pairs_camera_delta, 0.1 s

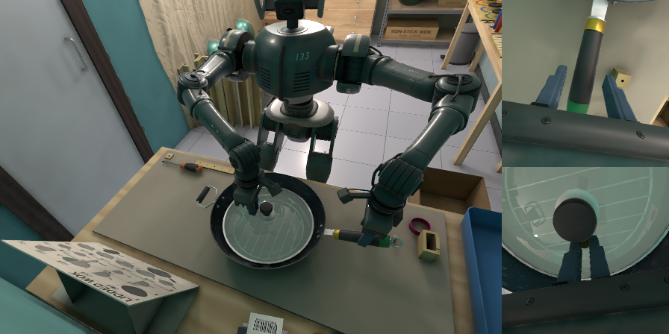R 8 124 798, 11 72 69, -38 67 -64, 12. L 282 162 666, -1 67 74, 39 -68 62, 49. Base. Camera 748, -10 -71 -69

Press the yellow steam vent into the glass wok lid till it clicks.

R: position x=+0 y=-2 z=-1 rotation rx=+0.4 ry=-0.3 rz=+0.3 grip=-12 | L: position x=+0 y=+0 z=+0 rotation rx=-0.1 ry=+0.0 rz=-0.1 | base forward=+0 left=+0 turn_left=+0.0
